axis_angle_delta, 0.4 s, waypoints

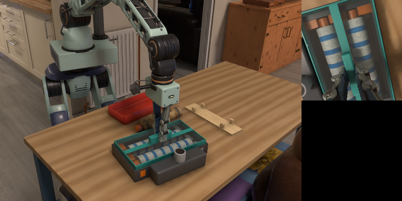R 682 82 80, -1 1 -100, -100 -9 1, 15. Base. Camera 1378 -304 611, -79 40 -46, 44 90 2

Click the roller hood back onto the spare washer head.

position: 0.0 0.1 -1.8; rotation: -0.94 -0.33 0.04 0.3; gripper: 0.0
